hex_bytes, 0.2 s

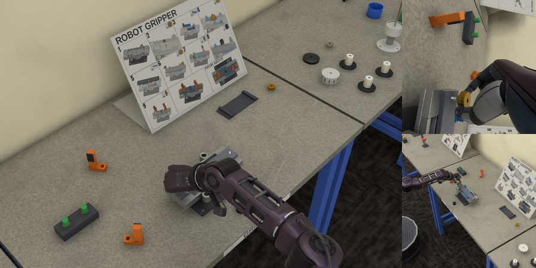R -54 959 803, -4 79 61, -100 0 -6, 13, tips 13 22 104, 13 56 105, 5 38 52, -9 35 47, -18 35 43. Base. Camera 1046, 0 70 72, 100 0 0

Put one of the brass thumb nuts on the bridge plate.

81C7FB829800800800FFF800800800800800800800800800800800800800800800800800800
